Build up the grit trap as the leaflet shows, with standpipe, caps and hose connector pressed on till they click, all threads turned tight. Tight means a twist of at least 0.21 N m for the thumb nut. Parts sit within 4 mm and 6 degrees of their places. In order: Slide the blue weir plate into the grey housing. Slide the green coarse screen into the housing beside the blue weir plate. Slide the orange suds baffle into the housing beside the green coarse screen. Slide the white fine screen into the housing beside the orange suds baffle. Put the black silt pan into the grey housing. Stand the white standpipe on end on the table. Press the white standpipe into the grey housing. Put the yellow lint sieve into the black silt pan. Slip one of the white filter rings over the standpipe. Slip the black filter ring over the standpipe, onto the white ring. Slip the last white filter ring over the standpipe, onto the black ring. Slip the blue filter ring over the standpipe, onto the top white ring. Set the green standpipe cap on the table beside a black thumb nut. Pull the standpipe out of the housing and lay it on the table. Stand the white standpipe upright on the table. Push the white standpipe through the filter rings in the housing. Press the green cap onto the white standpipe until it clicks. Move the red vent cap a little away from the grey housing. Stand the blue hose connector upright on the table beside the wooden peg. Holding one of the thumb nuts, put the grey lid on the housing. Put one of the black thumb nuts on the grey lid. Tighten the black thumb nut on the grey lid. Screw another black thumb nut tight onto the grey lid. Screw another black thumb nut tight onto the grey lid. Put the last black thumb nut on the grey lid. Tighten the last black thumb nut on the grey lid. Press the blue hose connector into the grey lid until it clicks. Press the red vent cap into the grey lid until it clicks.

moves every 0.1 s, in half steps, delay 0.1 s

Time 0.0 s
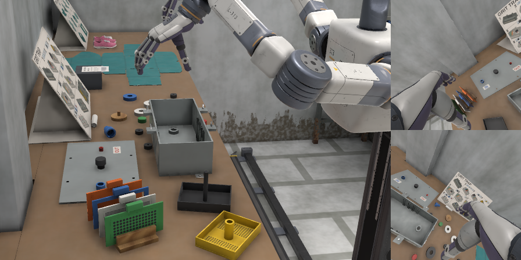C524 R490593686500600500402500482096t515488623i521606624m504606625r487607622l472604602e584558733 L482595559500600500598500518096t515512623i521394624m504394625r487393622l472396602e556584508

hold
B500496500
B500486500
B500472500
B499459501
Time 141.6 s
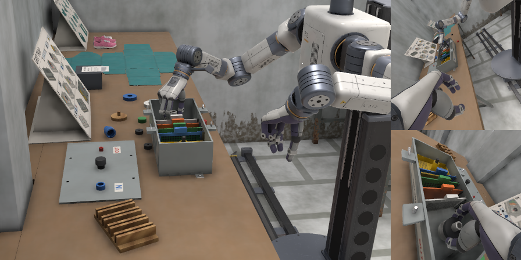C524 R484675669501600499442500419048t515514624i524577626m506578625r490543556l478542551e544657749 L554635527499600500544500410035t515478625i524429625m506428626r490460566l479461559e639600522

R500510500
hold
R500500500
hold
Rt501514498i499493499m500493498
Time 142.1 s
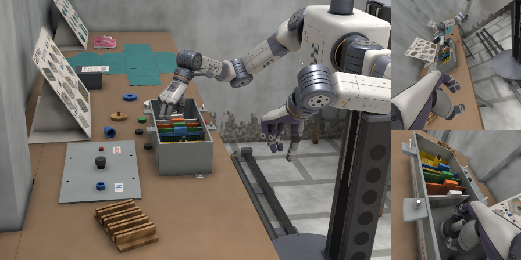C524 R484677669500600499442500419048t515514624i524577626m506578625r490543556l478542551e544657750 L554635527499600500544500410035t515478625i524429625m506428626r490460566l479461559e639600522

Rt500505500i500498500m500498500
Rt500499500i500501500m500501500
Rt500497500i500503500m500503500
Rt500495500i500505500m500505500
Rt500492500i500510500m500510500r500500503l500498504
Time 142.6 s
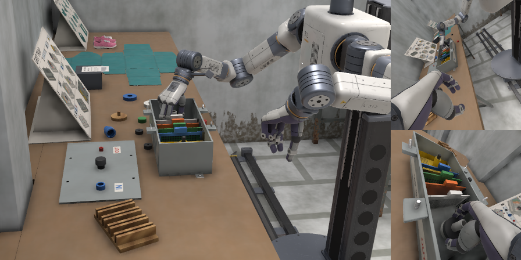C524 R484677669500600499442500419055t515511624i524580626m506581626r490543556l478542551e544657750 L554635527499600500544500410035t515478625i524429625m506428626r490460566l479461559e639600522

Rt500495500i500508500m500507500r500499504l500499503
Rr500498507l501498506
Ri500501500r500499504l501500503
Rr500501503l500500503
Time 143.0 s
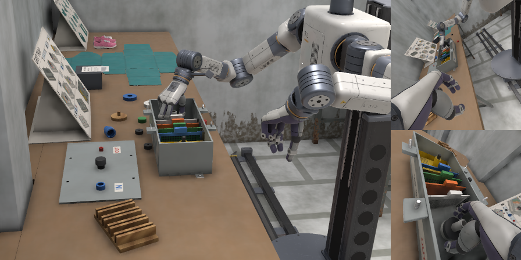C524 R484677669500600499442500419067t515506624i524588626m506588626r490541562l479540556e544657750 L554635527499600500544500410035t515478625i524429625m506428626r490460566l479461559e639600522

Rr500500502l500500502
Rt500501500r500500502
hold
Rr500499501l501500501
Rr500499501
hold
Rr500500501
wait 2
R500476500t500497500i500502500m500502500
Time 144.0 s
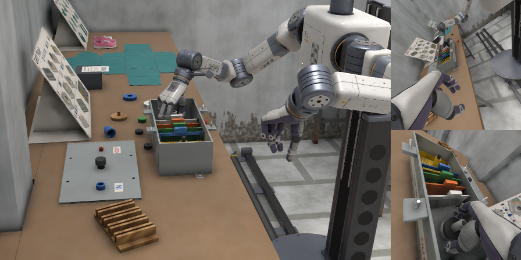C524 R484677669500600499442500419067t515506624i524588626m506588626r490540566l479540559e544657750 L554635527499600500544500410035t515478625i524429625m506428626r490460566l479461559e639600522

R500452500
R498428501t500498500
R497416508
R489418530
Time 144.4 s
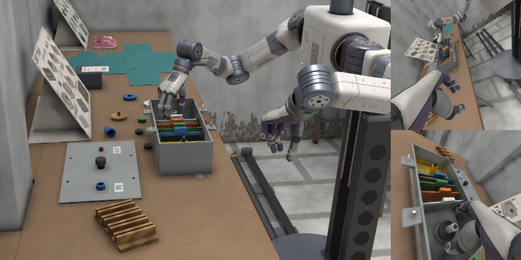C524 R484666669500600499442499419071t515504624i524590626m506589626r490540566l479540559e541654749 L554635527500600500544500410035t515478625i524429625m506428626r490460566l479461559e639600522

R479434555
R470458579
R463482595
R460496601
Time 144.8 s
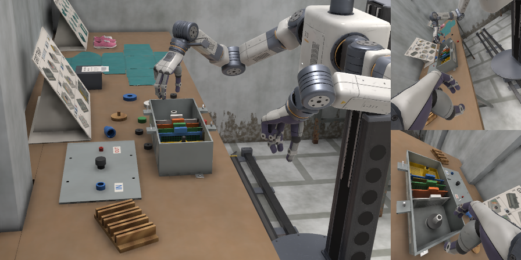C524 R478654685500600499442500419071t515504624i524590626m506589626r490540566l479540559e539646757 L554635527499600500544500410035t515478625i524429625m506428626r490460566l479461559e639600522

R458500602
R460504601
R460512603
R463526598
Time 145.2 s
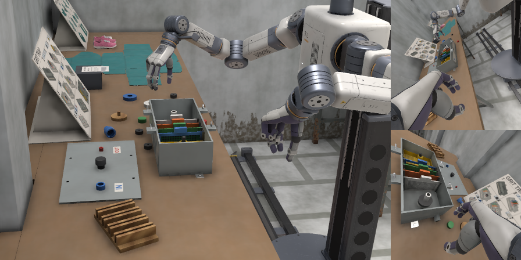C524 R469655707500600499442500419071t515504624i524590626m506589626r490540566l479540559e543642766 L554635527499600500544500410035t515478625i524429625m506428626r490460566l479461559e639600522

R463540592501500502500
R467558587
R470568576
R474574570
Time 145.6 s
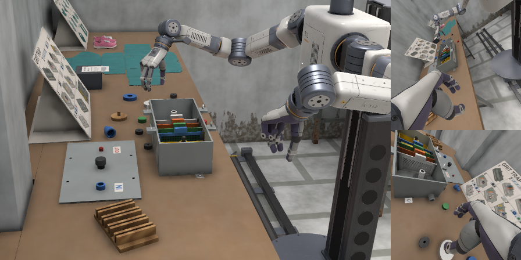C524 R462666726500600499442500418071t515504624i524590626m506589626r490540566l479540559e547642770 L554635527499600500544500410035t515478625i524429625m506428626r490460566l479461559e639600522

R476572561
R483558541
R491542521
R498522507
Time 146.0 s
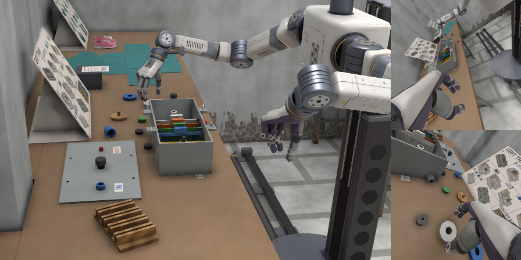C524 R458678735500600499442500419071t515504624i524590626m506589626r490540566l479540559e548643769 L554635527499600500544500410035t515478625i524429625m506428626r490460566l479461559e639600522

hold
hold
hold
hold
R500512500502500499500t500505500i500496500m500495500
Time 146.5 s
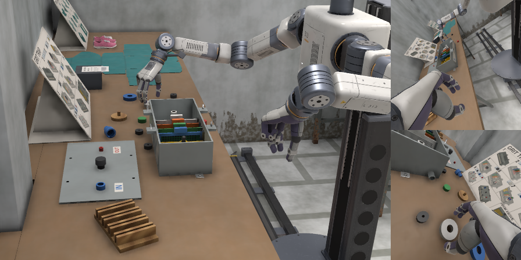C524 R458680735500600500442500419071t515504624i524590626m506589626r490540566l479540559e549644769 L554635527500600500544500410035t515478625i524429625m506428626r490460566l479461559e639600522

R500524500
R500528500t500505500m500495500
R500524500t500505500i500496500m500495500
R500516500i500496500m500495500
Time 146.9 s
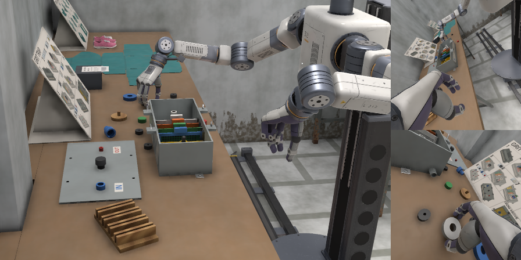C524 R458684735500600500442500419061t515509624i524586626m506584626r490540566l479540559e549645768 L554635527500600500544500410035t515478625i524429625m506428626r490460566l479461559e639600522

Rt500504500i500496500m500495500
Rt500504500i500495500m500495500
Rt500504500m500494500
Rt500499500i500495500m500499500
Ri500495500
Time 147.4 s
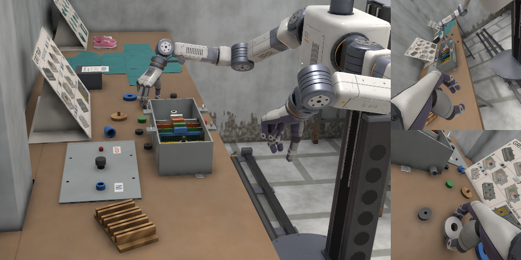C524 R458686735500600500442500419051t515512624i524579626m506578626r490540566l479540559e549646768 L554635527499600500544500410035t515478625i524429625m506428626r490460566l479461559e639600522

Ri500498500
Rt500508500i500498500m500495499r500500499
Rt501516498i499495499m500492498r500500497l500500498
Rt501520497i499492498m500491497
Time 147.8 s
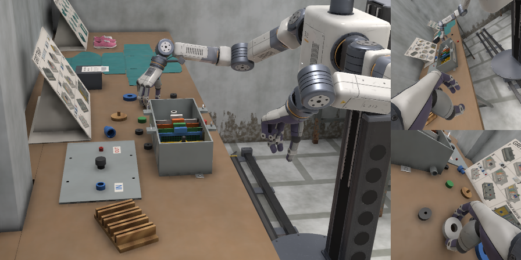C524 R458686735500600500442500419050t515513625i524577626m506577626r490540565l479540559e549646768 L554635527499600500544500410035t515478625i524429625m506428626r490460566l479461559e639600522

Rr500500497l501500497
Rt501519498i499491499m500489498r500500497
R502496499l501500498
R503480492t501518497r500500497l500500498
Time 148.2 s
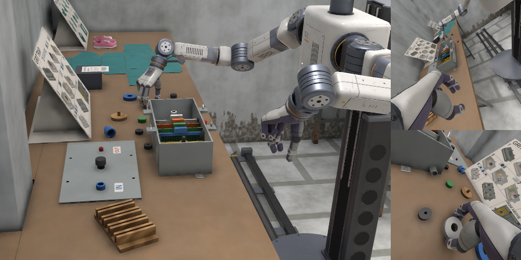C524 R458686735500600500442500419048t515514624i524577625m506577625r490540562l479540556e549646768 L554635527500600500544500410035t515478625i524429625m506428626r490460566l479461559e639600522

R509460479
R518446453t501519497m500490497r500501497l500500498
R527442427
R533442413r500501498l500501498
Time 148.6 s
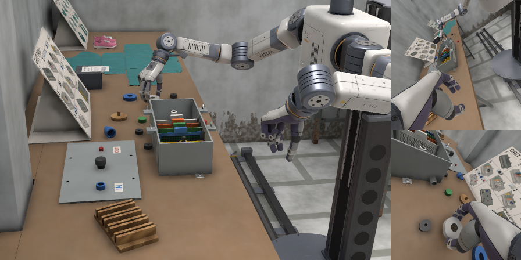C524 R461677728500600500442500419048t515513624i524577626m506577626r490541559l479540553e549645769 L554635527500600500544500410035t515478625i524429625m506428626r490460566l479461559e639600522

R534442410
R535442412r499501498
R535440412
R535442412r500501499l500501499
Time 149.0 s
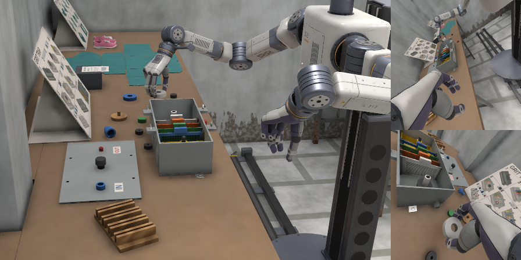C524 R469663707500600501442501419048t515513624i524577626m506577626r490542557l479541552e546645766 L554635527500600500544500410035t515478625i524429625m506428626r490460566l479461559e639600522

R534442410
R535452409
R537462405
R539478401
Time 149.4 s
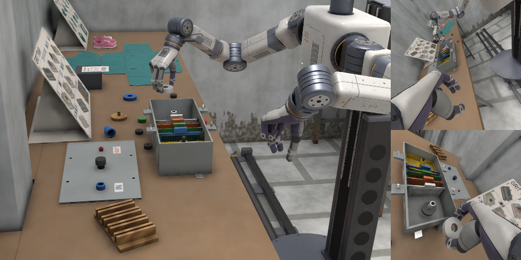C524 R476653690500600501442501419048t515513624i524577626m506577626r490542556l478542551e540644760 L554635527500600500544500410035t515478625i524429625m506428626r490460566l479461559e639600522

R537494402
R530522421
R521546448
R512554474
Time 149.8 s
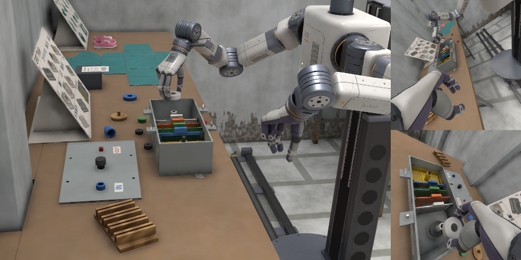C524 R483654671500600501442501419048t515513624i524577626m506577626r490542556l478542551e535647750 L554635527500600500544500410035t515478625i524429625m506428626r490460566l479461559e639600522

R505544490
R500526500
hold
hold
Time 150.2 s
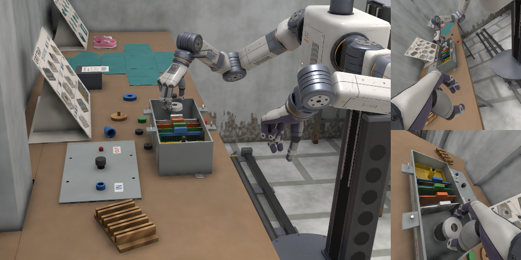C524 R484662669500600500442500419048t515513624i524577626m506577626r490542556l478542551e538651749 L554635527499600500544500410035t515478625i524429625m506428626r490460566l479461559e639600522

hold
R500500500502500499500
hold
hold
hold
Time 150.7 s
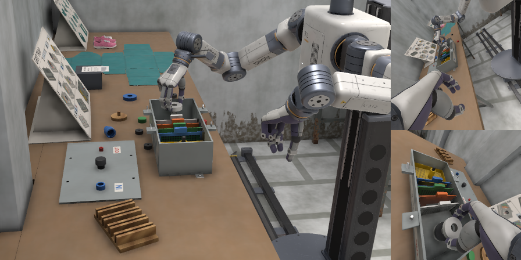C524 R484662669501600501442501419048t515513624i524577626m506577626r490542556l478542551e538651749 L554635527500600500544500410035t515478625i524429625m506428626r490460566l479461559e639600522

R500502500
R499506498500500503500
R497508497
R499508498
R500508500
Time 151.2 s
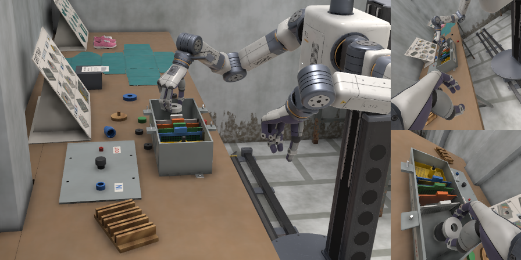C524 R483663669500600501442501419048t515513624i524577626m506577626r490542556l478542551e538651748 L554635527500600500544500410035t515478625i524429625m506428626r490460566l479461559e639600522

R500510500
R500510500
R500508500
R500506500
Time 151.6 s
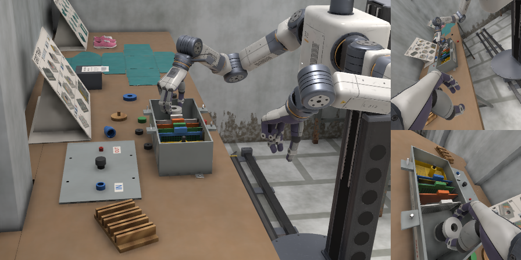C524 R483665669500600501442501419048t515513624i524577626m506577626r490542556l478542551e539652749 L554635527499600500544500410035t515478625i524429625m506428626r490460566l479461559e639600522

hold
hold
hold
R500514500
R500526500
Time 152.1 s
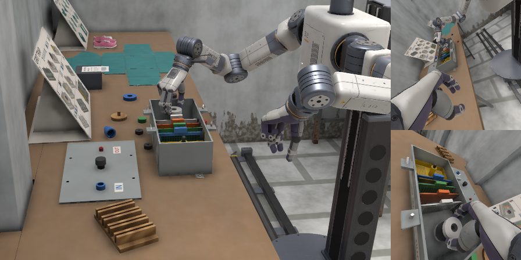C524 R483666669500600501442500419048t515513624i524577626m506577626r490542556l478542551e540653749 L554635527499600500544500410035t515478625i524429625m506428626r490460566l479461559e639600522

R498534501
R498532501
R500526500
R500516500
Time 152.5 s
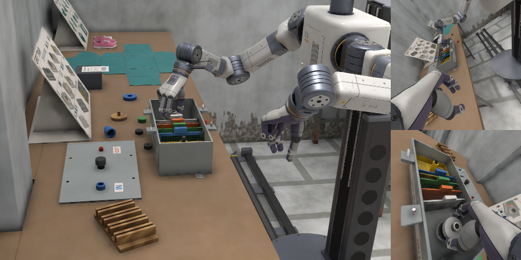C524 R483672669500600501442501418048t516513624i524577626m506576625r490542556l478542551e542654749 L555635527499600500544500410035t515478625i524429625m506428626r490460566l479461559e639600522

R500508500
hold
hold
Rt500514498i500494499m500493498
Rt500505500i500498500m500497500
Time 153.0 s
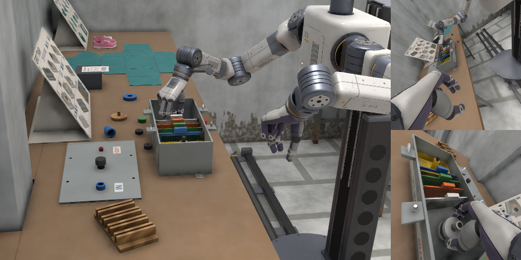C524 R483674669500600501442500419048t516513624i524577626m506577625r490542556l478542551e542655749 L554635527499600500544500410035t515478625i524429625m506428626r490460566l479461559e639600522

Rt500499500i500501500m500501500
Rt500497500i500503500m500503500
Rt500495500i500505500m500505500
Rt500492500i499510500m500511500r500500503l501498502
Rt500495500m500508500r500499504l501498506
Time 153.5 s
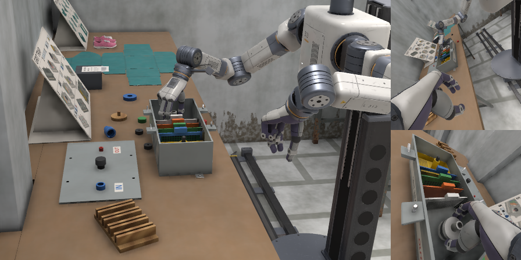C524 R483674669500600501442501419057t515509624i524581626m507581626r490542556l478542551e542655749 L554635527499600500544500410035t515478625i524429625m506428626r490460566l479461559e639600522

Rt500498500i500505500r500498507l500499504
Rt500501500l500499503
Rr500499505l500500502
Rr500500502l500500503
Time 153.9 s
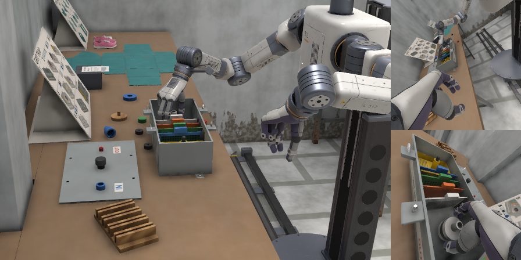C524 R483674669500600501442501419067t515506624i524588626m507588626r490540563l478539556e542655749 L554635527499600500544500410035t515478625i524429625m506428626r490460566l479461559e639600522

Rr500500502l500500502
Rl500500502
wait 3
R500480500t500498500i500502500m500502500
R500458500
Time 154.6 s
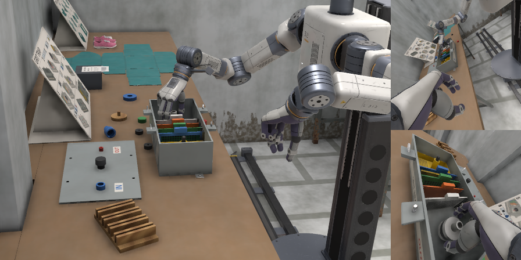C524 R483674669500600501442501419067t515506624i524588626m507588626r490540566l478539559e542655749 L554635527500600500544500410035t515478625i524429625m506428626r490460566l479461559e639600522

R500434500
R498420501e471476488
R495414510
R487422522
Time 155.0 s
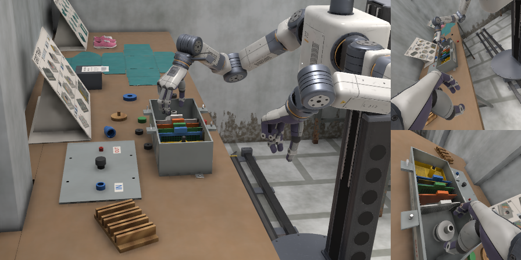C524 R483659669499600501442500419070t515504625i524590626m507590626r490540566l478539559e536650748 L555635527500600500544500410035t515478625i524429625m506428626r490460566l479461559e639600522

R472446548500504500500
R461478571499508498500
R451506584499508498500
R451524587500506500500
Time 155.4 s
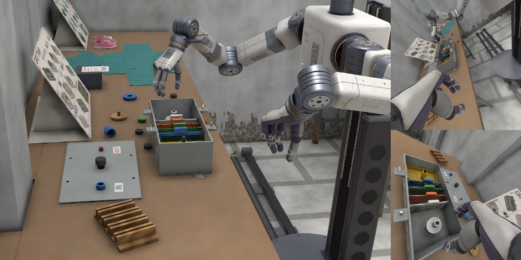C524 R477650680500600500439500421070t515504625i524590626m507590626r490540566l478539559e536645754 L554635527499600500544500410035t515478625i524429625m506428626r490460566l479461559e639600522

R454532585500508500500
R450532586500508500500
R451532584500508500500
R451532587501508502500
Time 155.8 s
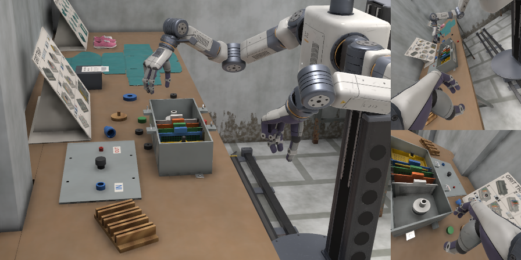C524 R467656696500600500436500423070t515504625i524590626m507590626r490540566l478539559e540644759 L554635527499600500544500410035t515478625i524429625m506428626r490460566l479461559e639600522

R453532583501508502500
R453532583500508500500
R451532587500508500500
R451530584501508502500
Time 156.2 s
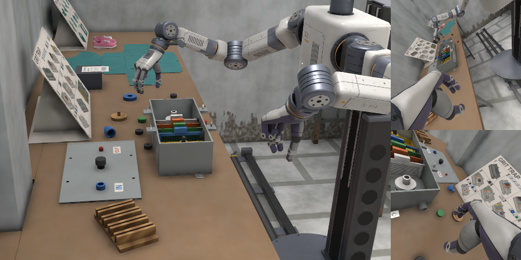C524 R456664717500600500431500428070t515504625i524590626m507590626r490540566l478539559e542642764 L554635527499600500544500410035t515478625i524429625m506428626r490460566l479461559e639600522

R453532583501508502500
R451532584500508500500
R451532584500508500500
R453530583501506502500
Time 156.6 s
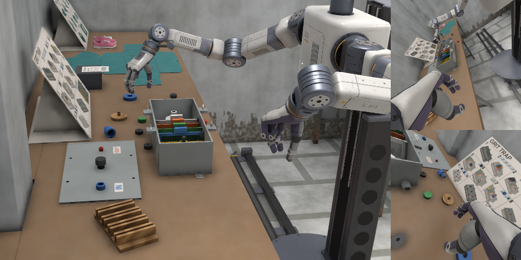C524 R446670734501600500427500432070t515504625i524590626m507590626r490540566l478539559e540640763 L554635527499600500544500410035t515478625i524429625m506428626r490460566l479461559e639600522

R454528579501506502500
R458528573501508502500
R472528548
R485526526
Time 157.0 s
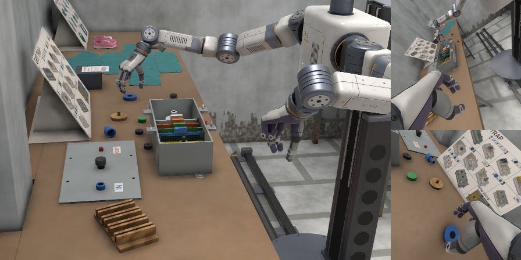C524 R437676751501600500424500435070t515504625i524590626m507590626r490540566l478539559e533634759 L554635527500600500544500410035t515478625i524429625m506428626r490460566l479461559e639600522

R494516508
hold
hold
hold
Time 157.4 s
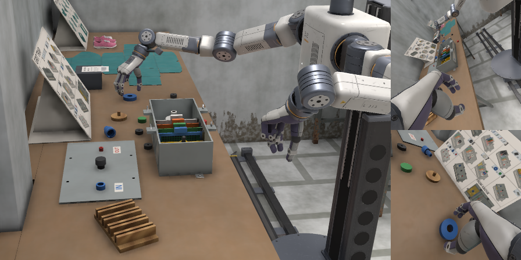C524 R435680754500600500423500436070t515504625i524590626m507590626r490540566l478539559e531632757 L554635527500600500544500410035t515478625i524429625m506428626r490460566l479461559e639600522

hold
R500512500500502500500t500505500i500497500m500495500
R500524500
R499528498i500497500m500495500
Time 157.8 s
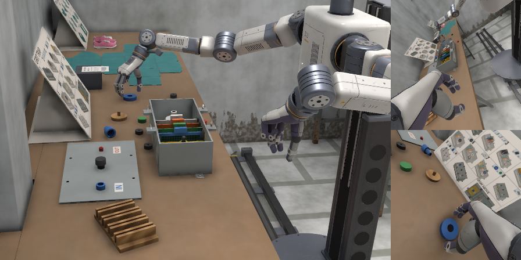C524 R435681754500600500423500437066t515506625i524588626m507587626r490540566l478539559e531633757 L554635527499600500544500410035t515478625i524429625m506428626r490460566l479461559e639600522

R499524498t499504500i500497500m500495500
R500514500t499504500i500497500m500495500
Rt500504500i500496500m500495500
R500500500t500504500i500496500m500494500
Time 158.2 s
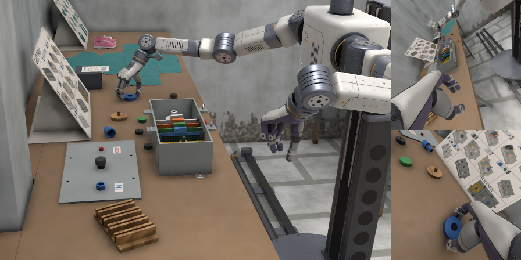C524 R435685754500600500423500436056t515511625i524584626m506581626r490540566l478539559e531634755 L554635527500600500544500410035t515478625i524429625m506428626r490460566l479461559e639600522

Rt500504500i500496500m500494500
Rt500499500i500496500m500499500
Ri500495500
Ri500495500
Ri500494500m500500499
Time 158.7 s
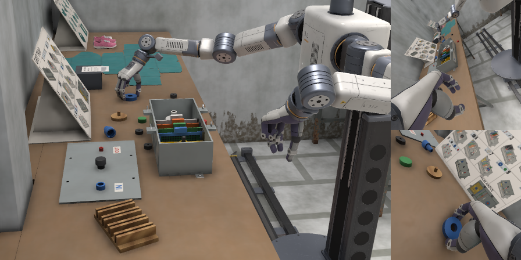C524 R435685754500600500423500436053t515511625i524578626m507579626r490540566l478539559e531634755 L554635527499600500544500410035t515478625i524429625m506428626r490460566l479461559e639600522

Rt500505500i500498500m500497499
Rt501512499i499496499m500494499r500501498l501500498
Rt501519497i499494498m500491498r500500497
Rt501519497i499492498l501500497
R502498499t501519498i499490499m499490498r500500497
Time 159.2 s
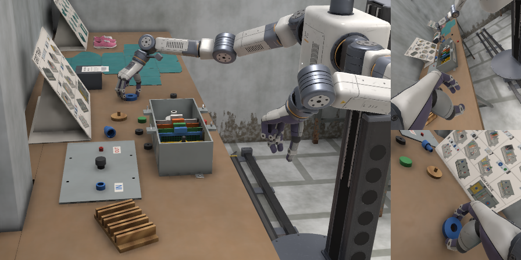C524 R435685754500600500423500436049t515513624i524577625m507577625r490541564l479539558e531634755 L554635527499600500544500410035t515478625i524429625m506428626r490460566l479461559e639600522

R505480493t501518498i499490499r500500497l500500498
R510460484l500500498
R523444459r500500497l500501498
R537436436
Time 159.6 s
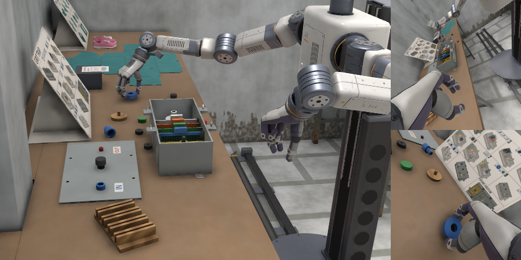C524 R436681752500600500423500437049t515513624i524576626m506576625r491540561l479540555e532635757 L554635527500600500544500410035t515478625i524429625m506428626r490460566l479461559e639600522

R545434424r499500497l500501498
R545436424
R544436422
R544436422r500501499l500501498
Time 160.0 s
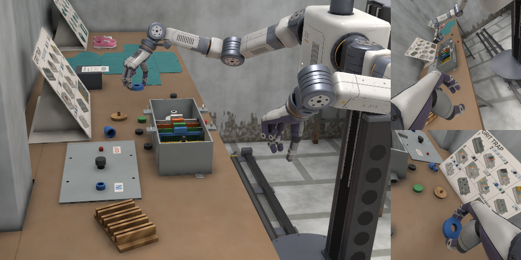C524 R446666735499600501423500437049t515513624i524576626m506576625r490540558l478541553e540639764 L554635527499600500544500410035t515478625i524429625m506428626r490460566l479461559e639600522

R544440420
R546446418e498496501
R549454413r500502499
R551466412
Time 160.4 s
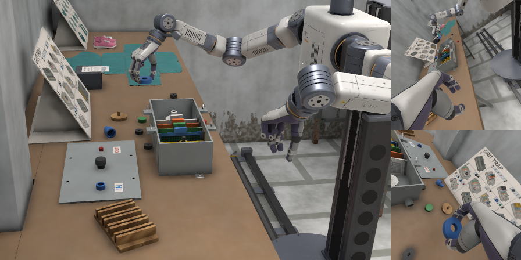C524 R456653718499600501423500437049t515513624i524576626m506576625r490541557l478542551e540639764 L554635527500600500544500410035t515478625i524429625m506428626r490460566l479461559e639600522

R554480406
R554490406
R555502405
R554512406
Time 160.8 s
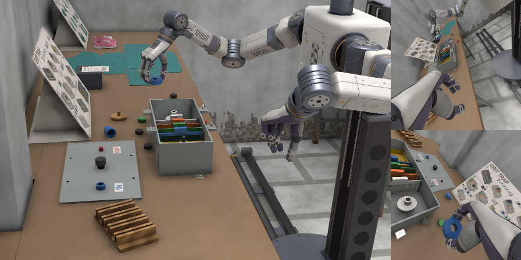C524 R466649700500600501423500437049t515513624i524576626m506576625r490543556l478542551e539641761 L554635527500600500544500410035t515478625i524429625m506428626r490460566l479461559e639600522

R552518407
R552522407
R550528414
R542534427
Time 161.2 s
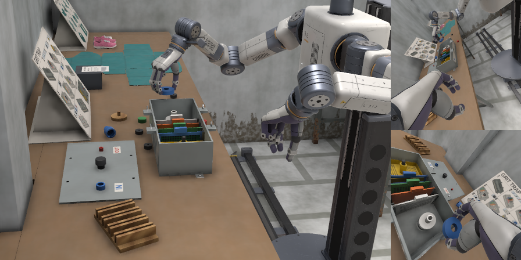C524 R477653680500600500423500437049t515513624i524576626m506576625r490543556l478542551e537647753 L554635527500600500544500410035t515478625i524429625m506428626r490460566l479461559e639600522

R528538452
R511536480
R502524496
hold
